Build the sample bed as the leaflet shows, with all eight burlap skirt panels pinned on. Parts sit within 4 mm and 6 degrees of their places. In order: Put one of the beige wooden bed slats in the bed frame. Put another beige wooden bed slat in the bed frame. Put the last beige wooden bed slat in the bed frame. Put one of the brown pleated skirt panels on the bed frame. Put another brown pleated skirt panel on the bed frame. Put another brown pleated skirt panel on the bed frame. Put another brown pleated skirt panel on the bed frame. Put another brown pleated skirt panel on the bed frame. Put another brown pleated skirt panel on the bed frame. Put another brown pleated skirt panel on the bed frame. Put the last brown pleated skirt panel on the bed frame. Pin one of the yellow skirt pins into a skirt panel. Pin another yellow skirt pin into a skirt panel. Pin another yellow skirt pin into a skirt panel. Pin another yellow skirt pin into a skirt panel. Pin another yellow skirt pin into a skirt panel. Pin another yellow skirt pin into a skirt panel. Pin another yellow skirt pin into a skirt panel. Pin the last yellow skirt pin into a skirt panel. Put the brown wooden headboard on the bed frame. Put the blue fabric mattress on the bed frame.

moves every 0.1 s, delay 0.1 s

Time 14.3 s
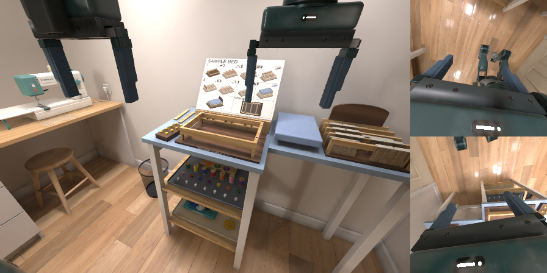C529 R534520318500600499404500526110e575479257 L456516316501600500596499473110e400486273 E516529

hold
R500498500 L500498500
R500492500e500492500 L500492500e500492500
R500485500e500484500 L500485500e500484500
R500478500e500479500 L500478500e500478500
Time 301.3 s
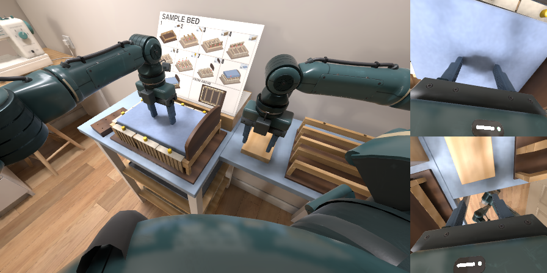C547 R538594328500600500587500451061e610538308 L464588356500600500586500449070e431534288 E476547

R501531499
R500517500
hold
R500500500
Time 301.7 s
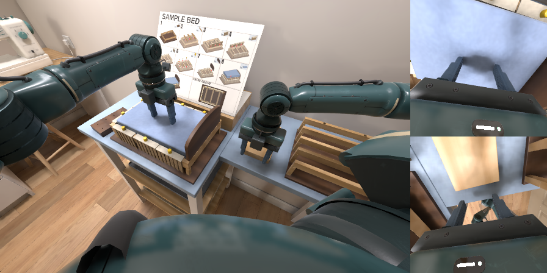C547 R539606328500600500587500451061e610540308 L464588356500600500586500449070e431534288 E476547

hold
R500500500
hold
L499501501
L499502501
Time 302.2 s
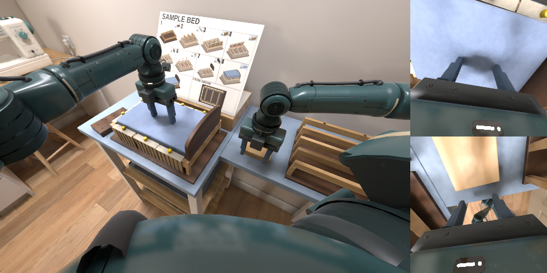C547 R539606328500600500587500451061e610540308 L464588356500600500586500449070e431534288 E476547

L500504500
L500505500
L500500500
hold
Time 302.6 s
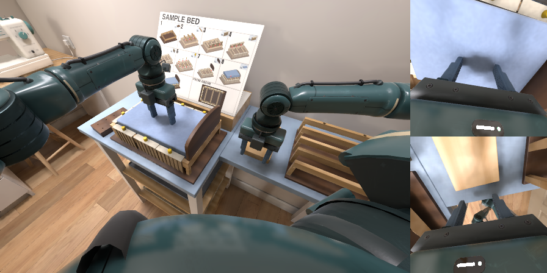C547 R538605328500600500587500451061e610540309 L464589356500600500586500449070e431535288 E476547

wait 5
L500501500
L500502500
L500503500
hold
hold
L499503500
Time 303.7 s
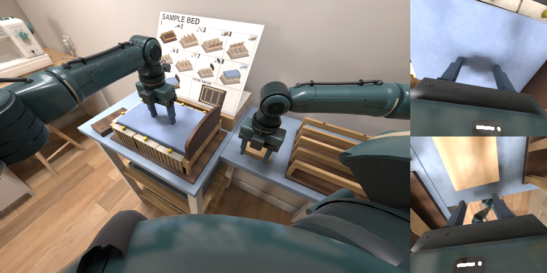C547 R538605328500600500587500451061e610540308 L464589356500600500586500449070e431535288 E476547

L499503501
L498503501
L498503502
hold
L498503501
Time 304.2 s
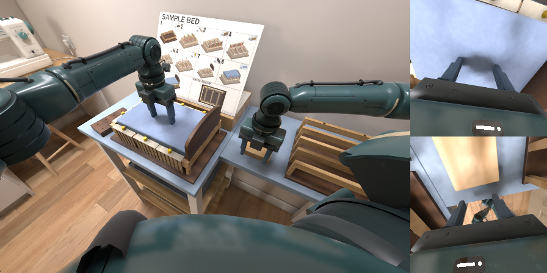C547 R538605328500600500587500451061e610540309 L464588356500600500586500449069e431535288 E476547

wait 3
L498503501
L497502501
L497502502
L497503502
hold
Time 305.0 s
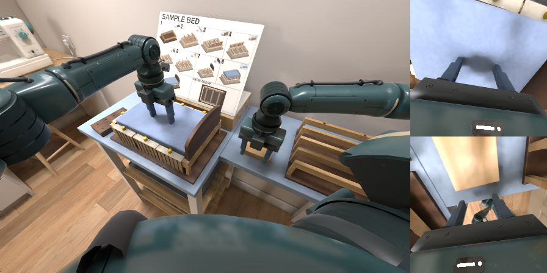C547 R539605328500600500587500451061e610540308 L463588357500600500586500449069e431535288 E476547

hold
hold
R501508501 L499496500
R503516502 L499489500
R504519504 L499478498
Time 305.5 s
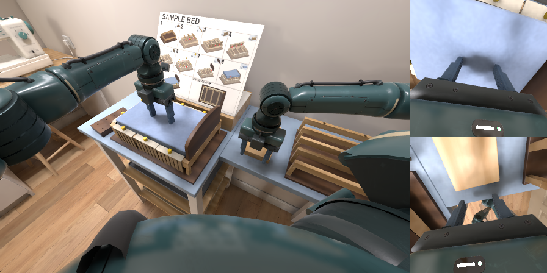C547 R539606328500600500587500451061e610540308 L463588357500600500586500449070e432535288 E476547

R505517505 L497472495
R506511508 L492472487
R506504510 L487475477500500500500
R506500510 L482480469e455486483
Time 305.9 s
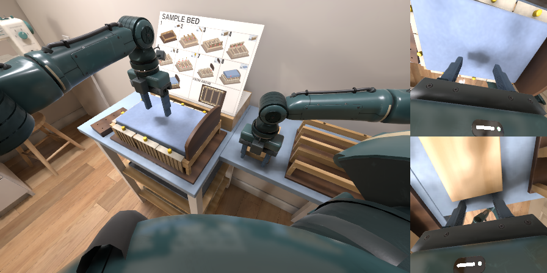C547 R541613330500600500587500451061e610542308 L461578354500600500586500449070e427530287 E476547

R505499510 L479483464e453488479
R506500511 L478486462500500500500
R506500511500499500500 L478487461
R506500511 L479487461
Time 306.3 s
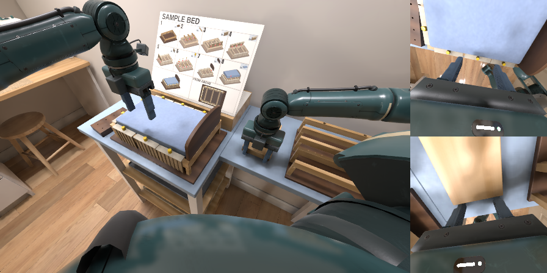C547 R543613334500600500587500451061e611541307 L453571340500600501586500449070e409525279 E476547

R506500511 L479487461
R506500511 L481489467
R506500510 L485491474
R503500507 L492495485
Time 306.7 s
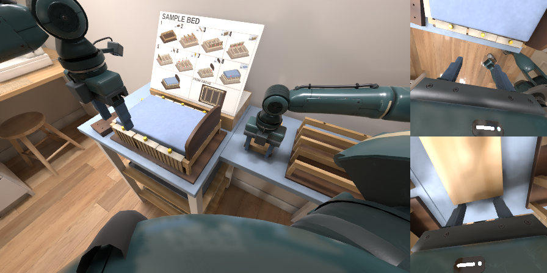C547 R546613339500600500587500451061e611541307 L445565324500600501586500449070e394524269 E476547

hold
hold
hold
R496495493500500500540 L500500500500500500540
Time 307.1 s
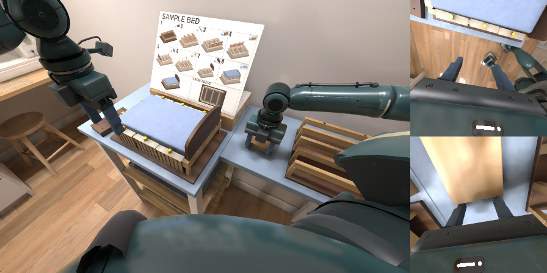C547 R546613340500600500587500451061e611541307 L443564320500600500586500449070e392523266 E476547

R493488487500500500540
R493476486500500500540
R494466488500500500537
R494461489
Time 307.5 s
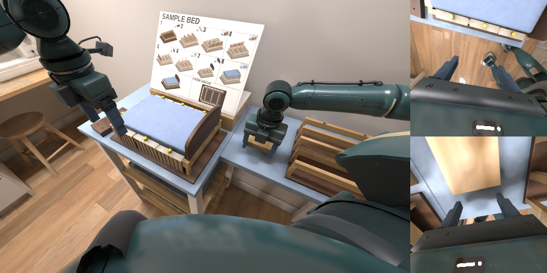C547 R544608337500600500587500451083e612540306 L443564320500600500586500449092e392523266 E476547

R494459489
R494458490
R495458490
R495458490
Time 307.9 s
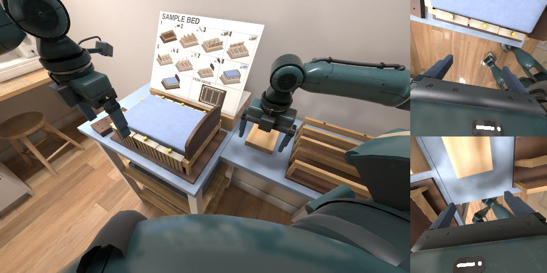C547 R542591332500600500587500451110e612537306 L443564320500600500586500449110e392523266 E476547

R495459490
R495467492e494491506
R496476494e495491505
R498487497
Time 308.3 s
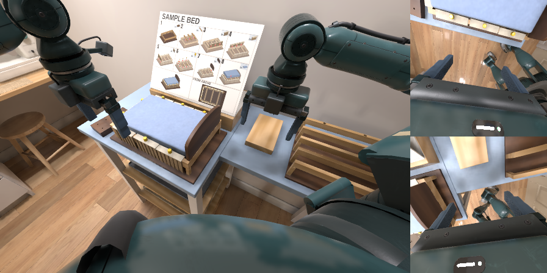C547 R540574328500600500587500451110e610534308 L443564320500600500586500449110e392523266 E476547

hold
R500500500 L500500500
hold
hold
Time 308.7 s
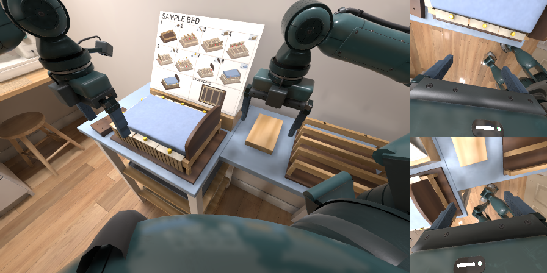C547 R539571327500600500587500451110e610533309 L443564320500600500586500449110e392523266 E476547

hold
hold
hold
hold
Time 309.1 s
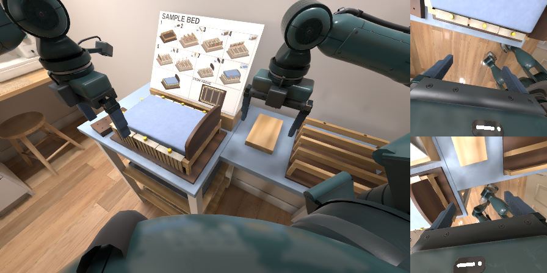C547 R539571327500600500587500451110e610533309 L443564320500600500586500449110e392523266 E476547

hold
hold
hold
hold
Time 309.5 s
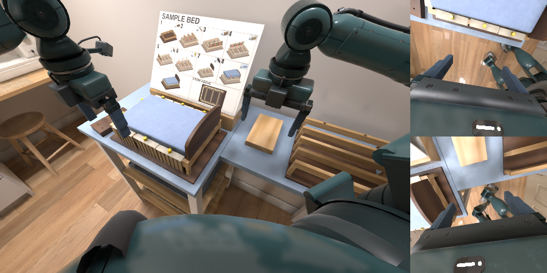C547 R539571327500600500587500451110e610533309 L443564320500600500586500449110e392523266 E476547

done
